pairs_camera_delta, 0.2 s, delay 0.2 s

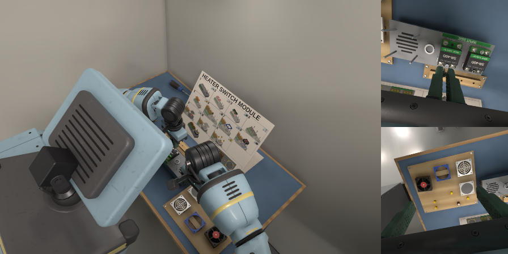R 22 210 786, -4 64 76, -64 -60 48, 110. L -67 72 1061, -3 64 77, -64 -60 48, 8. Base. Camera 973, 4 -64 -76

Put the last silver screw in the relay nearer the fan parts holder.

R: position x=+0 y=+0 z=+0 | L: position x=-40 y=+27 z=-2 rotation rx=-0.4 ry=-0.4 rz=+0.3 grip=-8
